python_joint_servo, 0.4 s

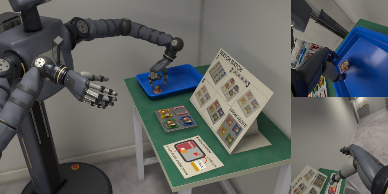R joints 59 52 -34 141 33 -89 128, 514 -167 394, 66 65 -38, 72 -70 5, 96, tips 15 -12 123, 21 106 124, 4 106 125, -13 107 122, -28 104 102. L joints 33 73 -40 85 111 -101 -138, 388 434 51, 15 -18 -97, 78 63 0, 33, tips 15 -14 124, 15 -80 125, 7 -44 74, -10 -40 66, -21 -39 60. Torso joints 667. Base. Camera 1053 -898 933, -41 73 -54, 88 47 -4
right.servo_j([1.037, 0.908, -0.586, 2.463, 0.578, -1.553, 2.242])
right.gripper.move(0.096)
right.move_thumb(0.015, -0.012, 0.123)
right.move_index(0.021, 0.106, 0.124)
right.move_middle(0.004, 0.106, 0.125)
right.move_ring(-0.013, 0.107, 0.122)
right.move_little(-0.028, 0.104, 0.102)
left.servo_j([0.572, 1.281, -0.694, 1.492, 1.942, -1.765, -2.410])
left.gripper.move(0.033)
left.move_thumb(0.015, -0.014, 0.124)
left.move_index(0.015, -0.080, 0.125)
left.move_middle(0.007, -0.044, 0.074)
left.move_ring(-0.010, -0.040, 0.066)
left.move_little(-0.021, -0.039, 0.060)
torso.move(0.667)
base.move(0.000, 0.000, 0.000)

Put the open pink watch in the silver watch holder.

right.servo_j([1.037, 0.908, -0.586, 2.464, 0.578, -1.554, 2.242])
left.servo_j([0.581, 1.250, -0.753, 1.485, 1.927, -1.706, -2.406])
left.gripper.move(0.034)
left.move_middle(0.007, -0.044, 0.073)
